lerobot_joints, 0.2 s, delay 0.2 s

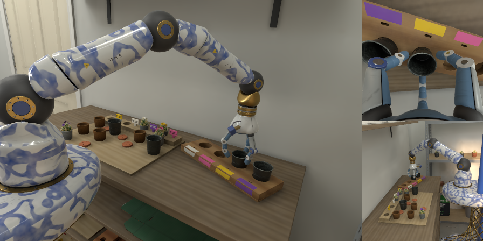R joints 30 57 -7 63 6 60 -89, 560 -330 67, 0 -1 -100, 61 79 -1, 65, tips 0 -40 146, 35 20 147, -35 21 146. Torso joints 594. Base. Camera -167 -523 435, 81 49 -33, 53 -84 5
{"j1.pos": 29.6, "j2.pos": 56.8, "j3.pos": -7.0, "j4.pos": 63.5, "j5.pos": 6.2, "j6.pos": 60.1, "j7.pos": -88.8, "grip.pos": 46, "thumb_x.pos": 0.0, "thumb_y.pos": -40.4, "thumb_z.pos": 146.3, "index_x.pos": 35.0, "index_y.pos": 20.2, "index_z.pos": 146.6, "middle_x.pos": -35.1, "middle_y.pos": 20.6, "middle_z.pos": 146.4, "t1.pos": 594.0, "forward.pos": 0.0, "left.pos": 0.0, "turn_left.pos": 0.0}

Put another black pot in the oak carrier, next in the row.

{"j1.pos": 27.9, "j2.pos": 51.1, "j3.pos": -7.0, "j4.pos": 69.1, "j5.pos": 5.8, "j6.pos": 60.2, "j7.pos": -87.4, "grip.pos": 50, "thumb_x.pos": 0.0, "thumb_y.pos": -43.4, "thumb_z.pos": 146.3, "index_x.pos": 38.0, "index_y.pos": 22.2, "index_z.pos": 146.7, "middle_x.pos": -38.1, "middle_y.pos": 21.6, "middle_z.pos": 146.4, "t1.pos": 594.0, "forward.pos": 0.0, "left.pos": 0.1, "turn_left.pos": 0.0}
